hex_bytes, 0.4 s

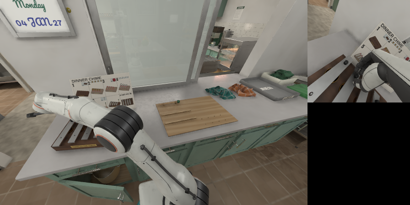R -503 542 475, 7 100 3, -31 -1 95, 23, tips 21 44 177, 34 88 178, 8 89 177, -14 58 88, -30 55 80. Base. Camera 1563, 0 64 77, 100 0 0

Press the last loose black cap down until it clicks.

7F77FE759800800800D468008008008008008008008008008017FE8217F980D811800800800
